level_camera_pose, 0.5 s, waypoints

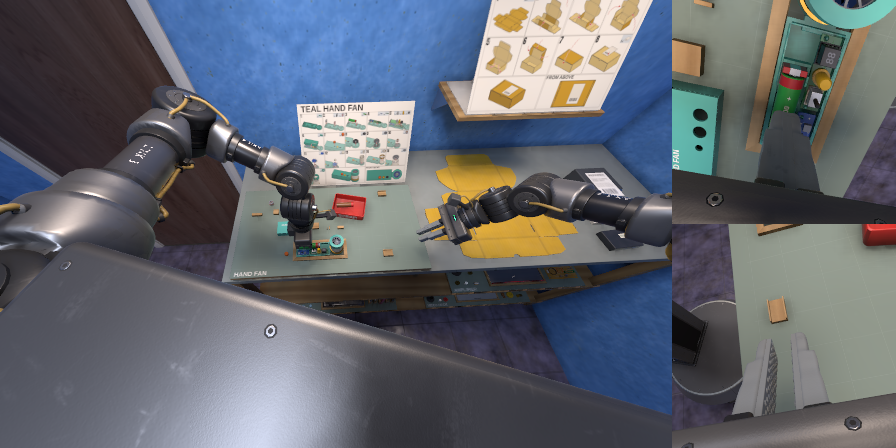R 263 602 323, -70 71 -4, -5 0 100, 13. L -95 664 328, 0 100 0, 6 0 -100, 0. Base. Head 15 59. Camera 721, 0 86 52, 100 0 0
R566650331430571496495500600013 L476666332500600500506500400000 B500500500 E500500

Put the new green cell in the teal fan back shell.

R566650331430571496494500600013 L476669332500600500506500400000 E498500
